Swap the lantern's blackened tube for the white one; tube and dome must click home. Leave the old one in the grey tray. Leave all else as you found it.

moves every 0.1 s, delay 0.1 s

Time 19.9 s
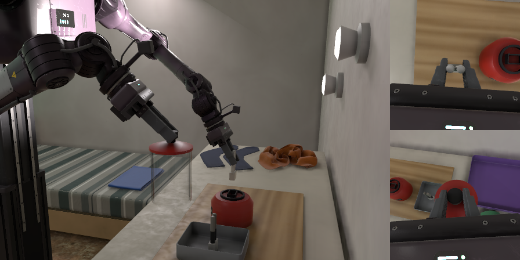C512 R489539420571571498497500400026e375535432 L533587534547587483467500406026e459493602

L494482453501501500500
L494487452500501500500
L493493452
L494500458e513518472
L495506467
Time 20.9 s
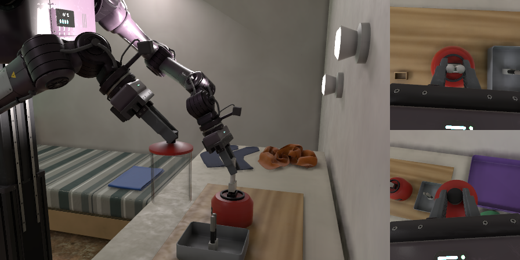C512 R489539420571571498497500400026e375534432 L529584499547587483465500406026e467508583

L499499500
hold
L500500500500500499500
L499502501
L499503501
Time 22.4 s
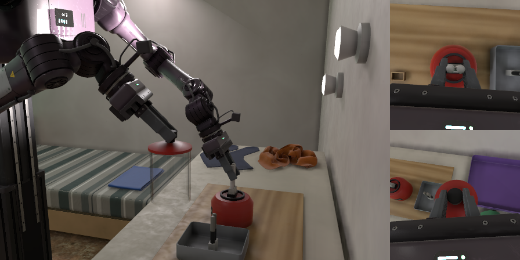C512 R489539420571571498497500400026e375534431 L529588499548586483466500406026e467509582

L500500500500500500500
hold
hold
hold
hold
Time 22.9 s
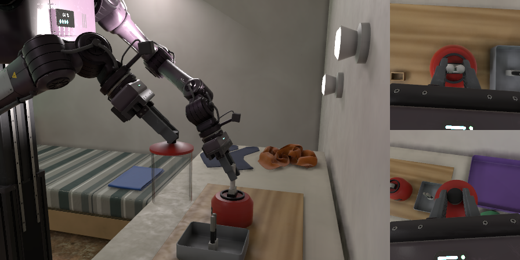C512 R490539420571571498497500400026e376535432 L529589499548586483466500406026e467509583

hold
L499499500500501500500
L499498500
hold
hold
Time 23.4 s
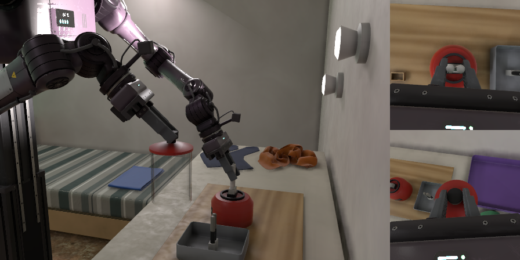C512 R490539420571571498497500400026e375534432 L529589499548586483466500406026e467509583

hold
L499497500500501500526
hold
hold
hold
hold
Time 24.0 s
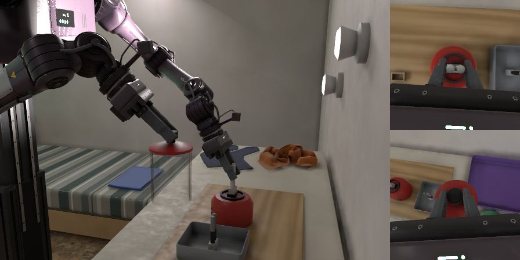C512 R489539420571571498497500400026e375534432 L529588499548586483466500406039e467509583

hold
hold
hold
R501499504 L496496500
R505499512 L492488502
R511499523 L488479505
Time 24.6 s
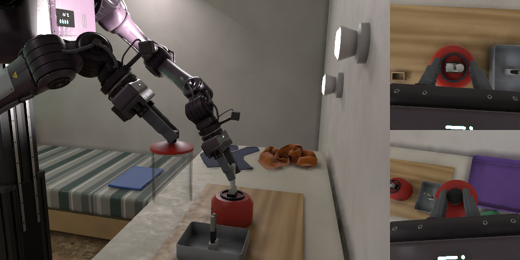C512 R490539421571571498497500400026e375534431 L528587499547586483465500406052e466509583

R516500535 L484471508
R519500544 L485473518500499500500
R520501547 L491482534
R522502548 L496491547500498500500
R523502549 L499496553
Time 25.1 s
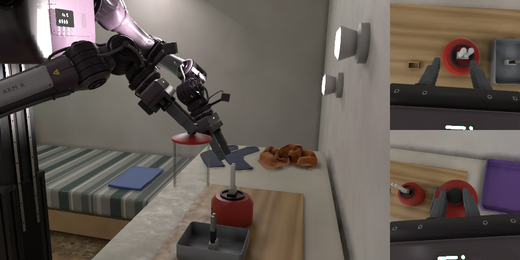C512 R501540442570571498497500400026e383530406 L522575510548586483467500406052e462502593

R522501549 L500497554500499501500
R521500550 L500497554500498500500
R521500549 L499497551500498500500
R522500548 L499497548
R522500548 L499496540500499500500
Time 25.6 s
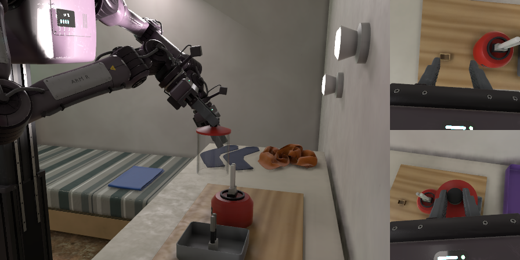C512 R513541466571571497497500400026e415524401 L523574537548587485470500405052e454482609

R522500547 L499498529
R521500546 L499499516500499500500
R520500544
R516500536 L498499500
R510499525 L498499499
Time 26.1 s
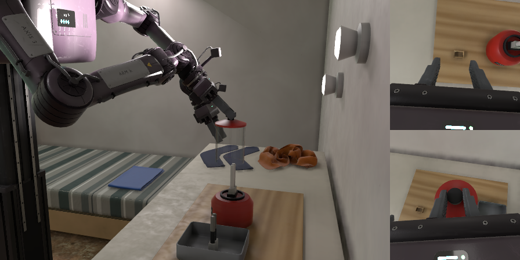C512 R525542492571571497497499400026e436520420 L523573551548587485471500404052e451471613

R505499514
R501498505
hold
hold
hold
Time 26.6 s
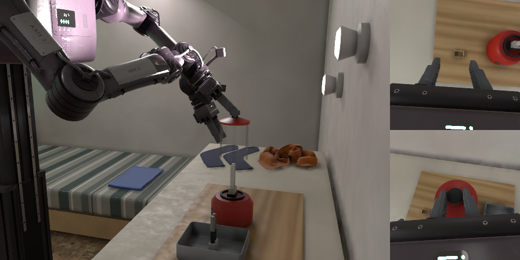C512 R529542500571571498497500400026e440518426 L523573551548587485471500404052e451471613

R495499491 L498498491
R490498481 L497498479
R484497468 L496497464
R480497459 L495495453e513532486
R478498453 L494495448e516536481
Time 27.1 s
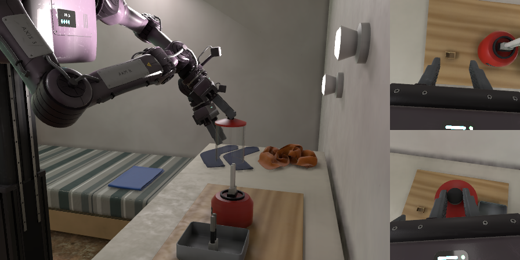C512 R526542492571571498497500400026e435520420 L522573542548587485471500404052e452477611

R477497452 L495496446e518539475
R477497452 L495497445
R477497453 L496497447
R478497454 L498501452
R480497458 L501506459
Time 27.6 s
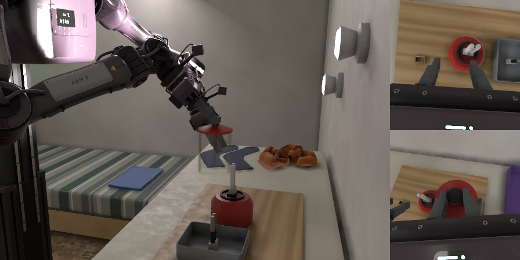C512 R512540464571571499498500400026e415525403 L520571510548587485471500404052e461498597

R484498468 L504512475
R489498479 L506514490
R495498490 L505509499
R498499498
hold
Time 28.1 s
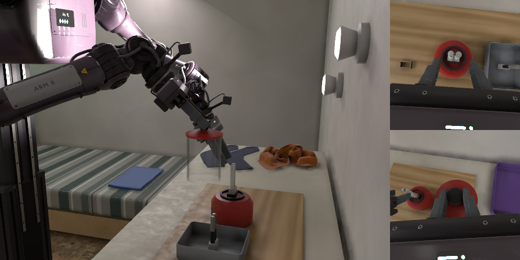C512 R506540451571571498498500400026e398528402 L523577501548587486471500404052e465507587

hold
L502506498
L506514497
L509518496
L510519497
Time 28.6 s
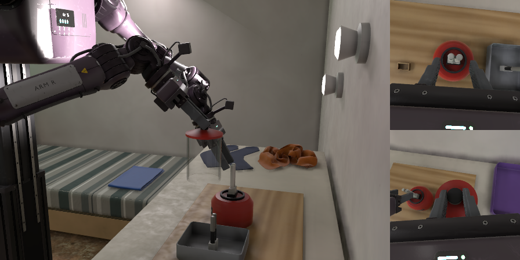C512 R506540451571571498497500400026e398528401 L525581500548587486471500404052e465507586

L510517497e507502490
L508514497
L504508498
hold
hold
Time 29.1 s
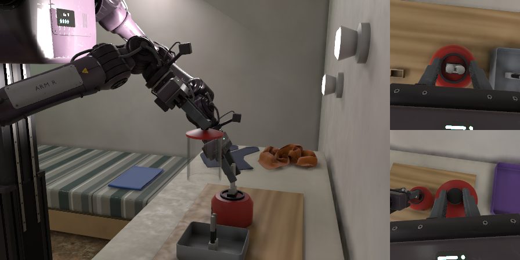C512 R507540451571571498497500400026e398528401 L529589499548587486471500404052e467509582

hold
hold
L499499500500501500460
L499499500500501500460
L499499500500500499460
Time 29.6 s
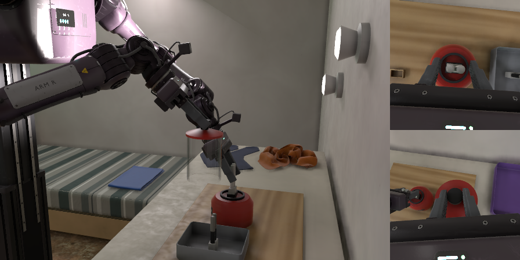C512 R507540451571571498497500400026e398528401 L529589499548587485470500404052e467509582

hold
hold
L499499499500500500460
L499499499500500500472
hold
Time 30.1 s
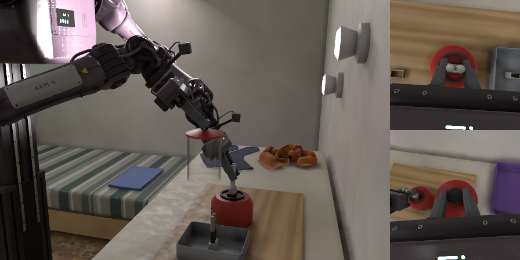C512 R506540451571571498497500400026e398528401 L529589499548586485470500404026e467509582

L499499500
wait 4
L499495500
L499491500
L499489500
L499490500
